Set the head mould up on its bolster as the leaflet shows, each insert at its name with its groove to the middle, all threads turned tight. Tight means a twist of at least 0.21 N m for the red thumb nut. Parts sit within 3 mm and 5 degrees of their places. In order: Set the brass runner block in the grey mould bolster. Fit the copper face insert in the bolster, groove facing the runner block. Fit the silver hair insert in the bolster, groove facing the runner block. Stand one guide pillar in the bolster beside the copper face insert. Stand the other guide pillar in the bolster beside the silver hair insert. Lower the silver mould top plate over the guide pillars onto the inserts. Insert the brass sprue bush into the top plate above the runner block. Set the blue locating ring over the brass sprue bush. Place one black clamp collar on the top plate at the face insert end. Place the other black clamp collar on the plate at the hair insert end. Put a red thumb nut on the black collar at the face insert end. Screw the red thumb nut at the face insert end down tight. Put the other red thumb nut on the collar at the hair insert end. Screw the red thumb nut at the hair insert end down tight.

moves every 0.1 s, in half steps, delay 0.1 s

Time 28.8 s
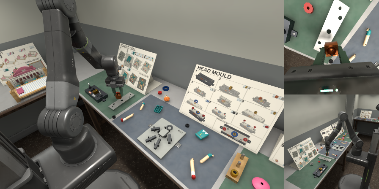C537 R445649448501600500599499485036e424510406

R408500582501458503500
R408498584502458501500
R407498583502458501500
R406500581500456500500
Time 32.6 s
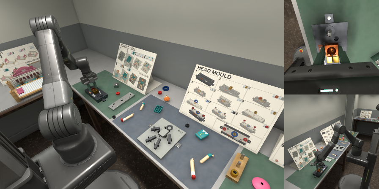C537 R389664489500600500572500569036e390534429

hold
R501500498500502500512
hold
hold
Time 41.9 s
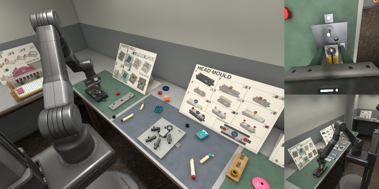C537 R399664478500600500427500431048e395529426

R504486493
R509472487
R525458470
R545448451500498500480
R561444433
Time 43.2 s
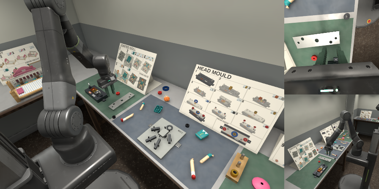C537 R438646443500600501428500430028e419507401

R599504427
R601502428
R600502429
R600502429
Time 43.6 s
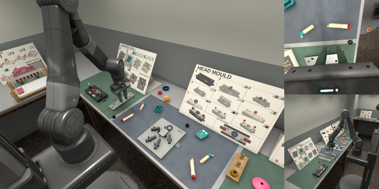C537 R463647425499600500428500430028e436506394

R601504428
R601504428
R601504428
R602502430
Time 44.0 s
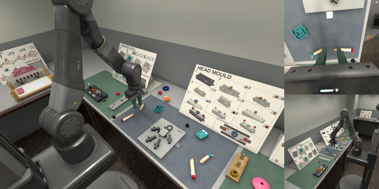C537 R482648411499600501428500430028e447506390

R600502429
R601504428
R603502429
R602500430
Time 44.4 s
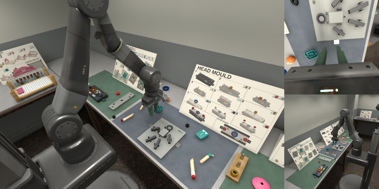C537 R505648396499600501428500430028e461509382

R604500431499502497500
R604500431
R603498433
R603498433
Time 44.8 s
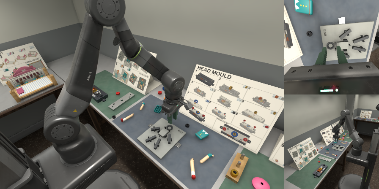C537 R527649380500600501428500431028e474514374

R601498432
R600498434
R600496434
R598496433
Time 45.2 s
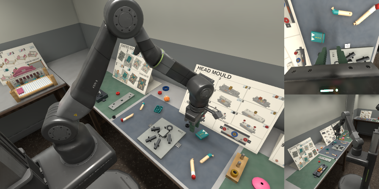C537 R551648365500600501428500431028e487522365

R598498433
R600498434
R597498435
R591500438
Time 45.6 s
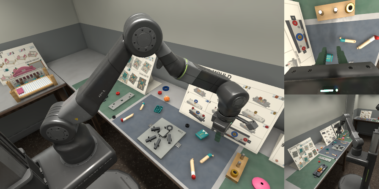C537 R573648350500600501428500431028e499534357

R579502447
R552504463
R527506480
R511502492
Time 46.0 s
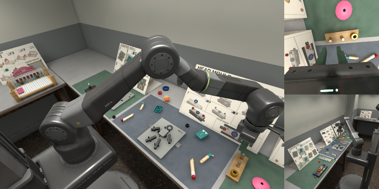C537 R591649338500600501428500431028e509547351

R504500497500502500500
hold
hold
hold
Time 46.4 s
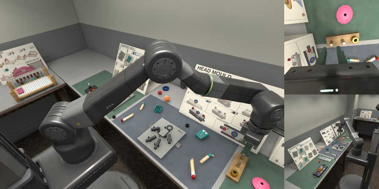C537 R592650337500600501427500432028e510550350

R497498501
hold
R494498503
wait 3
R499514502
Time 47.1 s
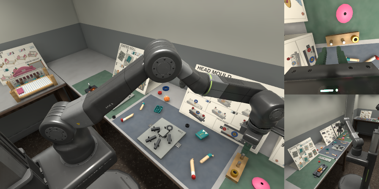C537 R592650338500600501427500432028e510549351

R499532502
R498548504498498499500
R496554503
R497540501
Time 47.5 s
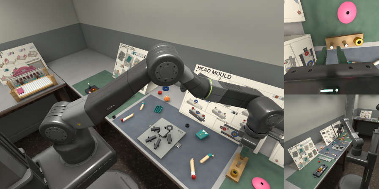C537 R592660338500600500428500431028e513554351

R496522498
R498508499
hold
R497498501
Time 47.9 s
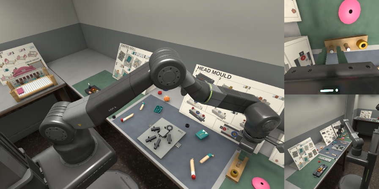C537 R592663338500600500428500431028e513556351

R497496501501500498472
hold
hold
hold
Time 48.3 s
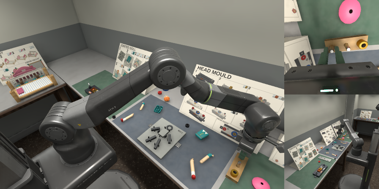C537 R592663338501600500428501431012e513556351

hold
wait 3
R496484500
R492468502500502500500
R479450514
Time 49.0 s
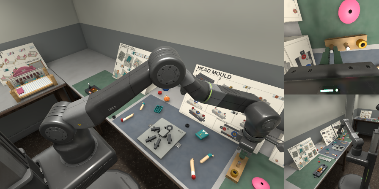C537 R592661338501600500428501431011e513555351

R462442527
R437452545500502500500
R417472560
R405486569
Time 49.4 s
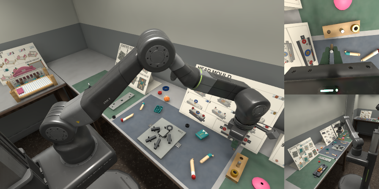C537 R582651346501600500427501432011e506542354

R402494572
R399498572
R401500573
R401500573
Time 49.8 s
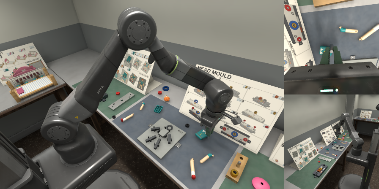C537 R560650362501600500427501432011e494529363

R401498573
R399498572
R399498572
R401500573
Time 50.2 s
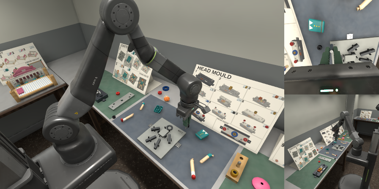C537 R538651378501600500426501432011e482520372

R401500573
R401500573
R401498573
R401498573
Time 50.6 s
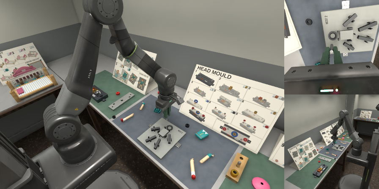C537 R516651395501600500426501432011e470514382

R401500573
R401500573
R402500572
R402500572
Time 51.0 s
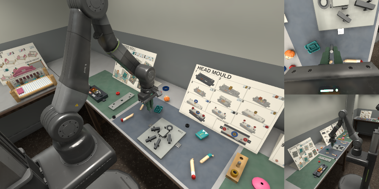C537 R494651411501600500426501432011e456511391

R401500573
R401498573
R402498574
R402500574
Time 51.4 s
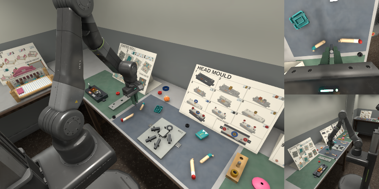C537 R472651427501600500427501432011e442510399

R402500574
R402498574
R401498576
R403498577
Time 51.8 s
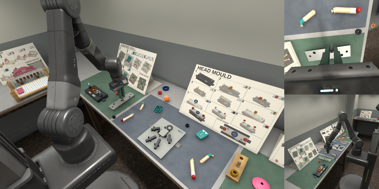C537 R450651444501600500427501432011e428511406

R407498579
R407496579
R407496579
R407496579502498501500
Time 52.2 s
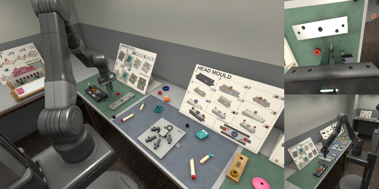C537 R429651461501600500426501432011e415514412

R407496579
R405494578
R406496576
R409496575
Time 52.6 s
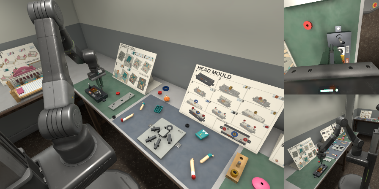C537 R408650479501600500427501432011e403520418

R411498575
R423508563
R440518547
R467520527
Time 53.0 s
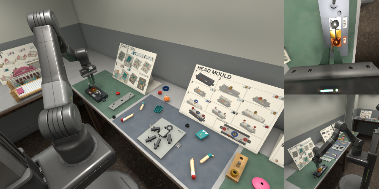C537 R389652494501600500427501432011e393529425

R487516511
R496510503
R498504499
hold
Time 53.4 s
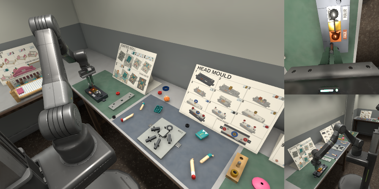C537 R386655497501600500427501432011e390534428

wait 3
R502498496
R505498496
hold
hold
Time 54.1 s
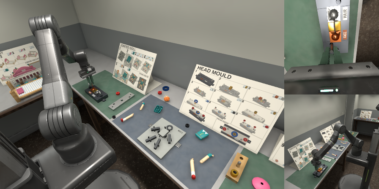C537 R386655497501600500427501432011e390534428

hold
R499500497
R499504497
R498508499500498500500
R500508500
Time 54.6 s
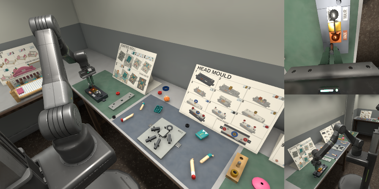C537 R386656497501600500427501431011e390534428

R500508500
R501508498
R501506498
R502506496
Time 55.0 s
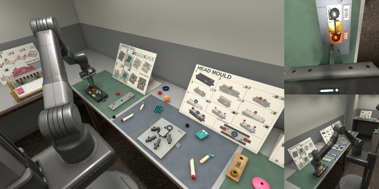C537 R386658497501600500428501431011e390535430

R502508496
R501508498
R501508498
hold
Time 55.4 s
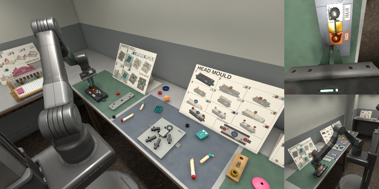C537 R386660497501600500428501431011e389536430

hold
R500502496500500500512
hold
hold
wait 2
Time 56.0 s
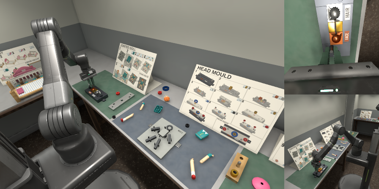C537 R386661497501600500428501431022e389537430

hold
hold
hold
hold
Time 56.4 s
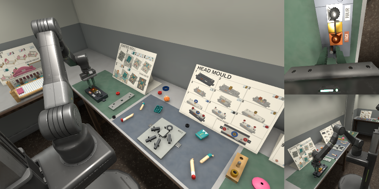C537 R386661497501600500428501431023e389537431

hold
R505486496500500500505
R510474490
R528462474
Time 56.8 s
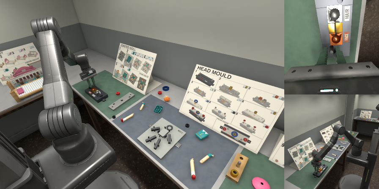C537 R387659496501600500428501431023e390536430

R551454457
R573458437
R587466424
R591476420
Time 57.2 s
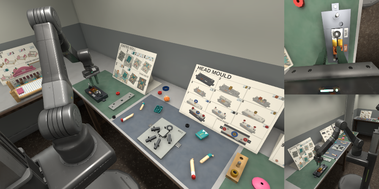C537 R400650486501600500428501431028e396526423

R593484421
R594492419
R595496418
R595498418
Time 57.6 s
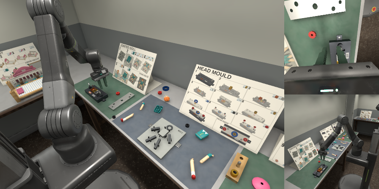C537 R421648468500600500428501431028e408516414

R595498418
R595498418
R594500419
R594500419
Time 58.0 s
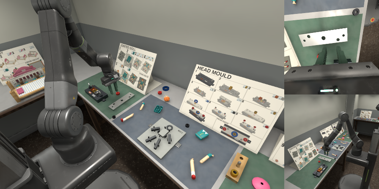C537 R442647450500600500428501431028e419510407

R595498418
R595498418
R595498418
R596500420
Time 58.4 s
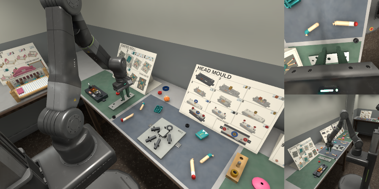C537 R463647432500600501428501431028e432508400

R594500419
R594500419
R597498418
R597498418
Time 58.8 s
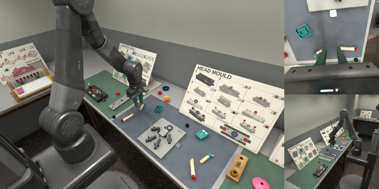C537 R484648414500600501428501431028e445507392

R596500420
R596500420
R597500418
R597500418
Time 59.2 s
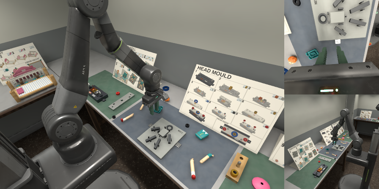C537 R505647396500600501428501431028e459509383

R596498420
R596498420
R596500420
R596500420
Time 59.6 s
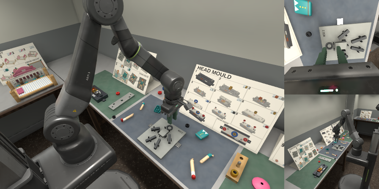C537 R527648378500600501428501431028e472512374

R596498420
R596498420
R594498419
R593498421
